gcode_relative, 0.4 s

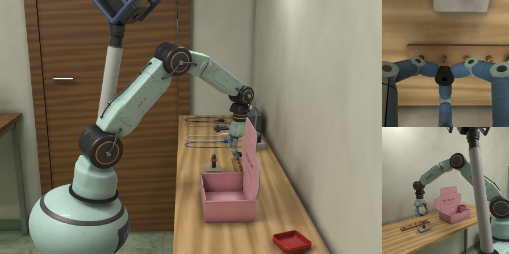R 421 334 72, 0 1 -100, 40 92 1, 18, tips 0 -18 132, 14 8 132, -15 8 132. Base. Camera 394 -1421 681, -9 96 -27, 100 9 0

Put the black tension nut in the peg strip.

G91 G1 X9.9 Y0.0 Z-30.5 A0.0 B-0.1 C-0.3 S3.0
M100 (thumb) 0.0 1.6 -1.2
M100 (index) -2.6 -1.2 -1.6
M100 (middle) 1.5 -0.3 -0.9
